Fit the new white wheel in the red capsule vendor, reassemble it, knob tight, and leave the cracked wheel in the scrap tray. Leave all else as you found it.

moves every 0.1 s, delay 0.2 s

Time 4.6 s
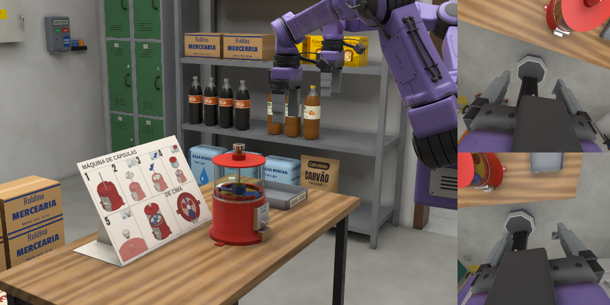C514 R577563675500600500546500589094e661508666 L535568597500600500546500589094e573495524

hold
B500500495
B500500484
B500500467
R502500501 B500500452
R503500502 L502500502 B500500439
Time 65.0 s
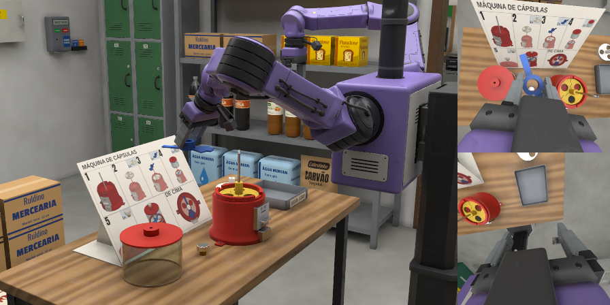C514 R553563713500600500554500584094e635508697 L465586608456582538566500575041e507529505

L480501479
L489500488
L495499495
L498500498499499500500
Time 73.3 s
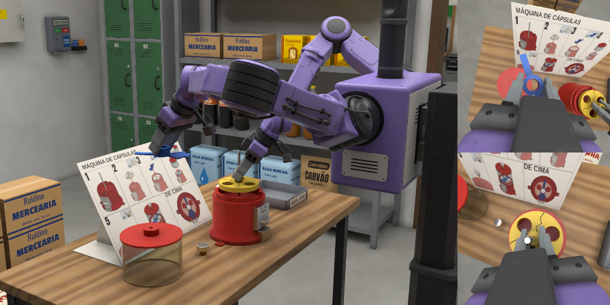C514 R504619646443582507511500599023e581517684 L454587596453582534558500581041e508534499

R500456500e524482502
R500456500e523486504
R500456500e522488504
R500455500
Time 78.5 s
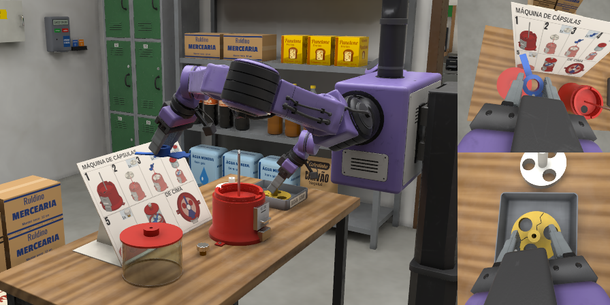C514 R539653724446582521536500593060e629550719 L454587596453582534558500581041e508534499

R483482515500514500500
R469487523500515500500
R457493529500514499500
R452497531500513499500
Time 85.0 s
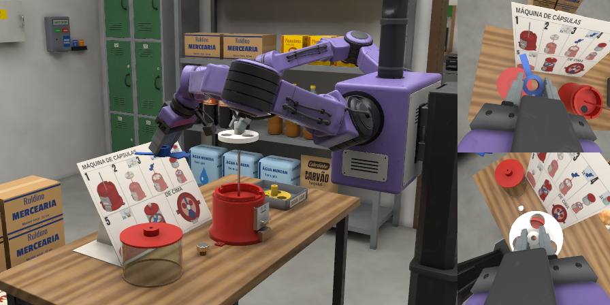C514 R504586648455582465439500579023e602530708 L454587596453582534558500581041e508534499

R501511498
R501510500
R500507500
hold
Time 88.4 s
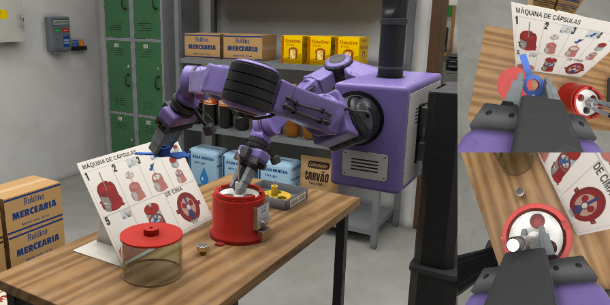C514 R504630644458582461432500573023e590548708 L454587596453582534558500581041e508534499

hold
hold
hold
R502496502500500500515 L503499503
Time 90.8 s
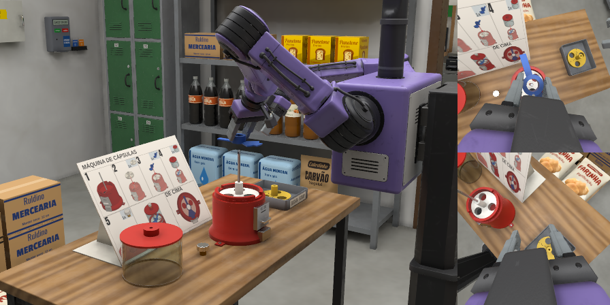C514 R525599710446582479465500594060e638547717 L505591648471582550587500549041e505512545

hold
hold
R500500500 L500500499
hold
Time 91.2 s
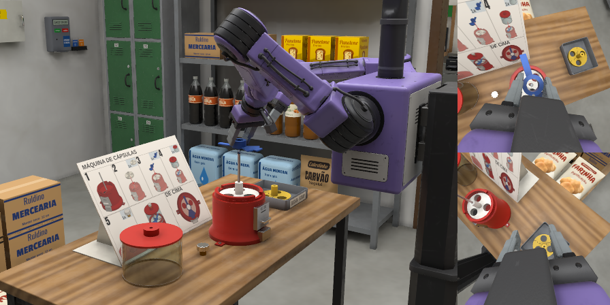C514 R526597715446582481468500595060e639547717 L505594649472582550587500548041e505513547

hold
L499501500500499500500
L499505500500498499500
L499516500
L500528499e493510512
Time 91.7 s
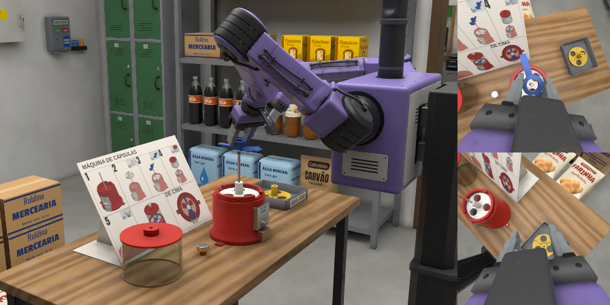C514 R526597715446582481468500595060e639547717 L505595648471582550587500549041e505513547

L500539499e490515516
L500544499e488520518
L500545500e487522518
L501542500e488523517
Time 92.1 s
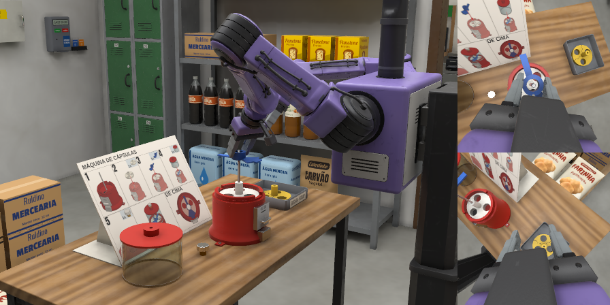C514 R526597715446582481468500595060e639547717 L505605648472582550587500550041e503516550

L501532500
L501522499
L500515499
L500512499
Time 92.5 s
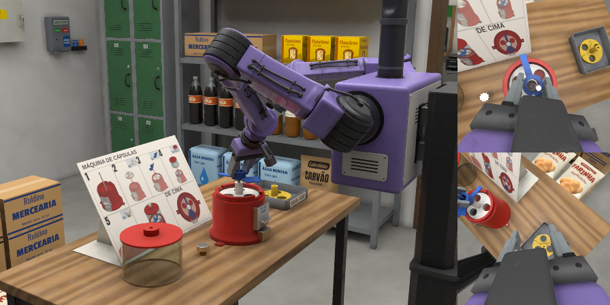C514 R526597715446582481468500595060e639547717 L505620648472582550587500550041e498525557

L500512500
L500512500
L500513500
L500512500
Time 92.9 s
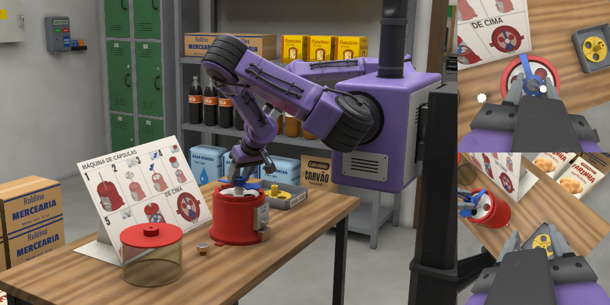C514 R526597715446582481468500595060e639547717 L505624648472582550587500550041e498527558

L500513500
L500512500
hold
L500504500
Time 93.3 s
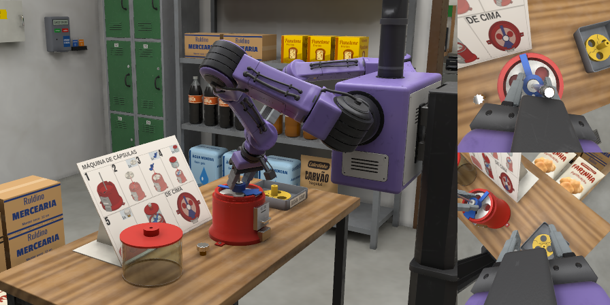C514 R526597715446582481468500595060e639547717 L505628648471582550587500550041e496530560

hold
hold
L500500500
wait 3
L500500500500500500522
hold
hold
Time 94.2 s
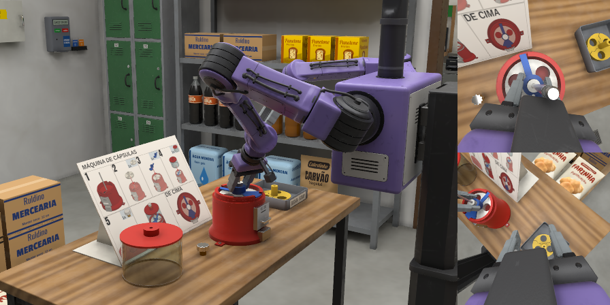C514 R526597715446582481468500595060e639547717 L505629648472582550587500550041e496531561

hold
L500499500500500500507
L502495496
L504490492
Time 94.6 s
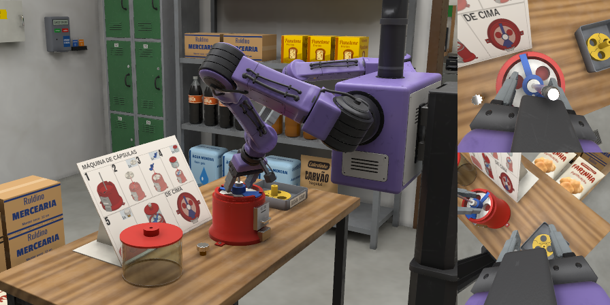C514 R526597715446582481468500595060e639547717 L505629648472582550587500550070e496531561

L507484488
L507481485
L501480478499500500500
L491483469497500499500
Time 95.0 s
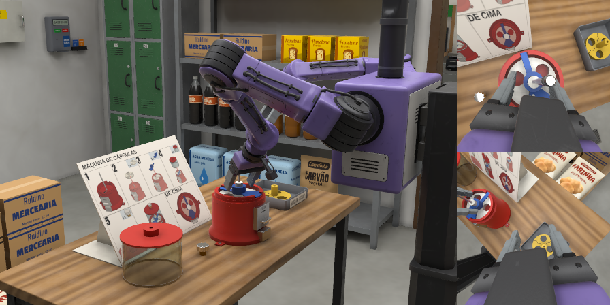C514 R526597715446582481468500595060e639547717 L506627646472582550587500550070e496529558

L477489459496500498500
L466495453496500497500
L457501450496500497500
L454504449496500498500e505505444
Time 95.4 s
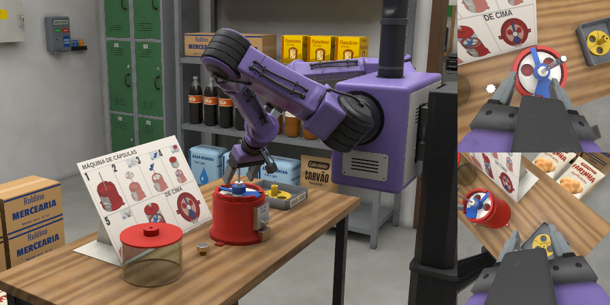C514 R526597715445582481468500595060e639547717 L504620636472583548587500550070e498523547

L453506449496500498500e508507448
L453506449496500498500e510508453
L452506449495500498500e511509457
L452505449495499498500e511512460
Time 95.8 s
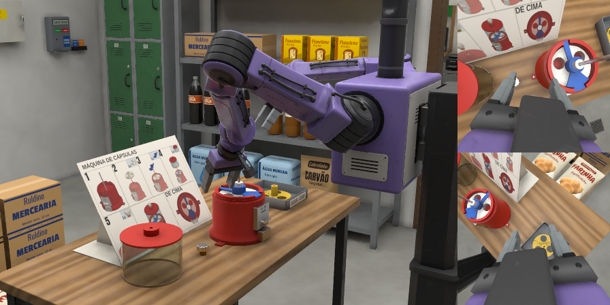C514 R526597715446582481468500595060e639547717 L488621619475586544587500549070e499524527

L452506449495499497500e510518462
L452506449495499497500e509522464
L453506450496500498500e508525469
L454506451496500498500e508524472
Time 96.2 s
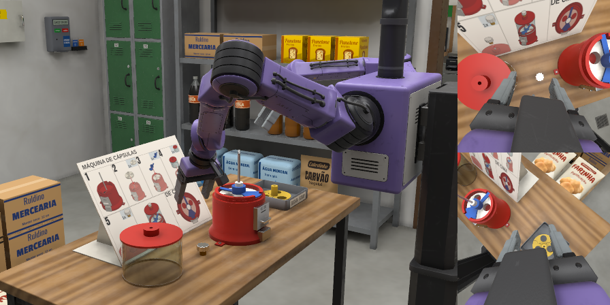C514 R526597715445582481468500595060e639547717 L471623601477589540587500550070e503529511

L461505458496500498500
L470504468
L481502479
L489501487498500500500
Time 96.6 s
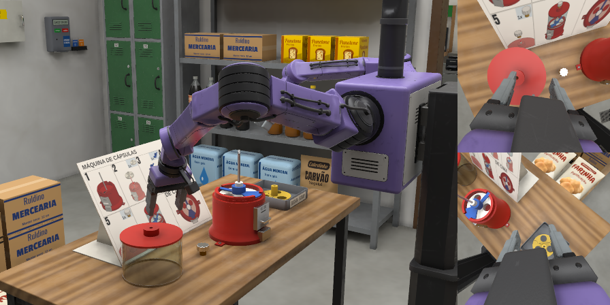C514 R526597715446582481468500595060e639547717 L455625584480591536587499550070e506537501

L494500494
hold
hold
hold
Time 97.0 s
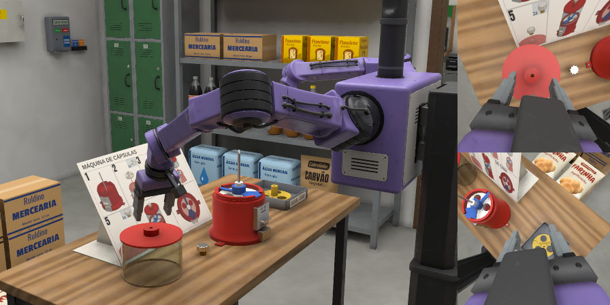C514 R526597715446582481468500595060e639547717 L450625579481592534587500549070e506539499

hold
L498510503
L496520506
L495526508
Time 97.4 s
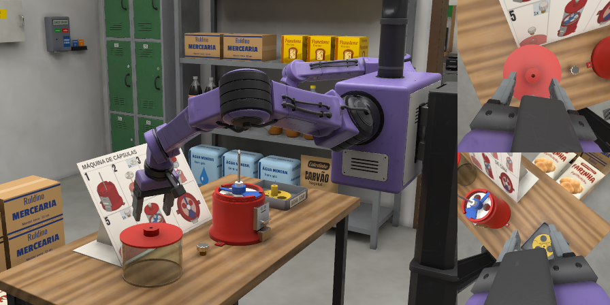C514 R526597715446582481468500595060e639547717 L450626579481592534587500550070e506539500

L496524507
L498519504
L500514501e496504504
Le498505501
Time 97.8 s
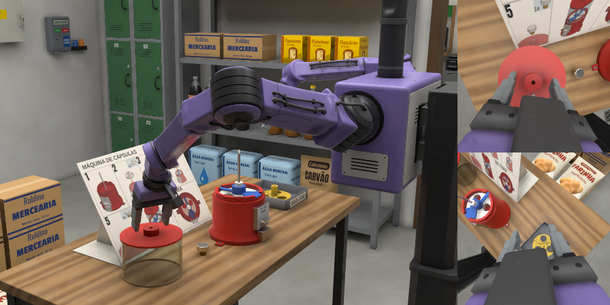C514 R526597715446582481468500595060e639547717 L448635581481592533587500549070e501539506

hold
hold
L500500500500499500460
L500500500500499500460
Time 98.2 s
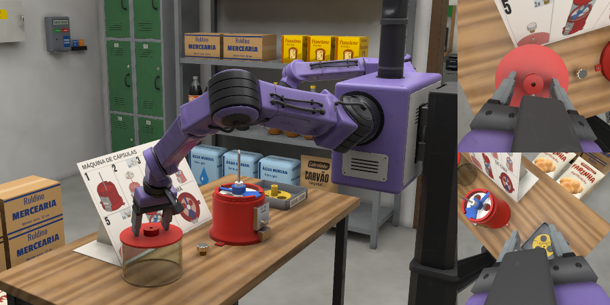C514 R526597715446582481468500595060e639547717 L448636581481592534587500550070e501540506

L500500500500500500460
L500500500500500500490
L500500500500500500490
L500500500500500500490
hold
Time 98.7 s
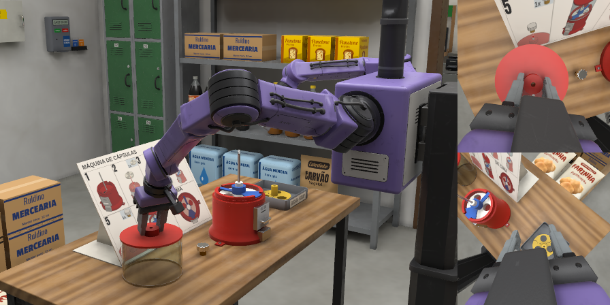C514 R526597715446582481468500595060e639547717 L448636581481592534587500550039e501540506

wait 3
L500491500
L500479500
L500461501
L502448502e514490485
L504439505e515488486
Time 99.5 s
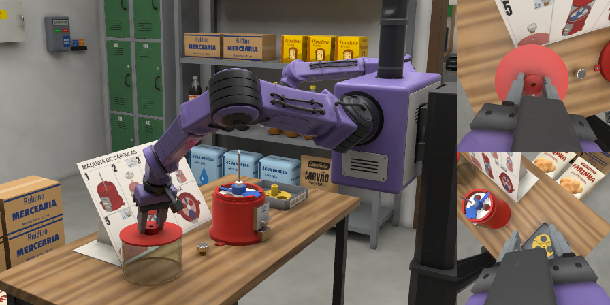C514 R526597715446582481468500595060e639547717 L448633581481592533587500550039e503538504

L506437507e514486490
L509437511e513482495
L512438515e512479499
L516439519e510476505
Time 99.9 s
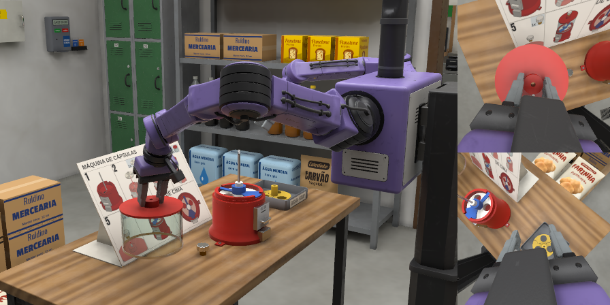C514 R526597715446582481468500595060e639547717 L449615582481592533587500550039e507535501

L519442523e509474508
L523445528e508473512
L526449532e504480512
L530454536e499488513
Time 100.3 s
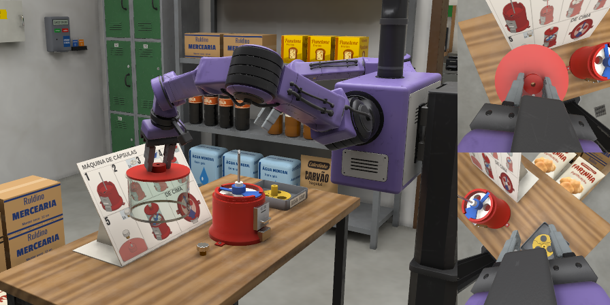C514 R526597715446582481468500595060e639547717 L454594588481592533587500550039e511527501

L533459539e494493515
L535465541e496486521
L537470543e500477527
L539475545e504472532
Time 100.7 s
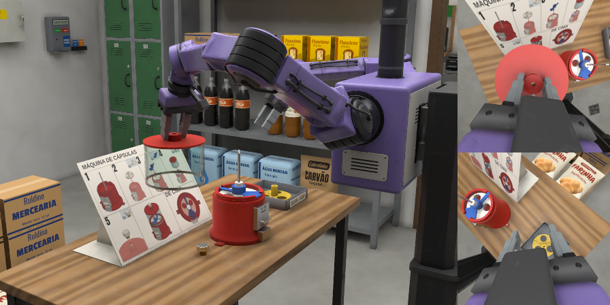C514 R526597715446582481468500595060e639547717 L466576602481592533586500550039e511520508

L540479547e506471536
L541483548e508473538
L541486548e509475540
L541488548
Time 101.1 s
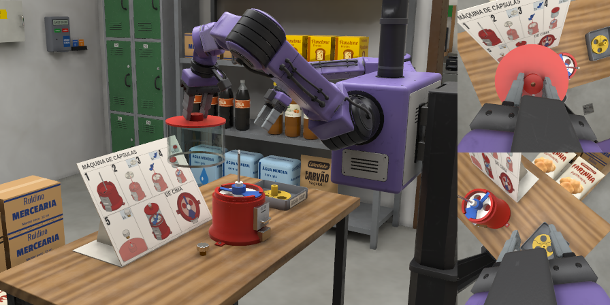C514 R526597715446582481468500595060e639547717 L478568616480592533586500550039e512512517

L540490548
L540493547
L538496545e512486542
L531503536e508492535
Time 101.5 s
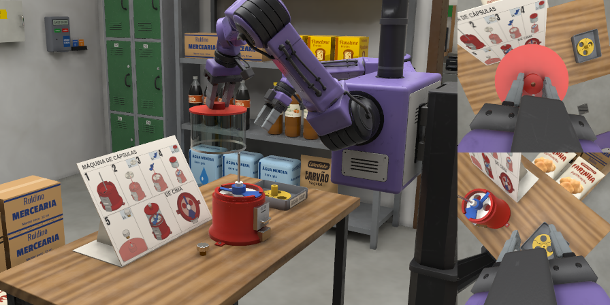C514 R526597715446582481468500595060e639547717 L492564633481592533587500550039e516504532

L522511526
L511523514
L504533505
L500542500
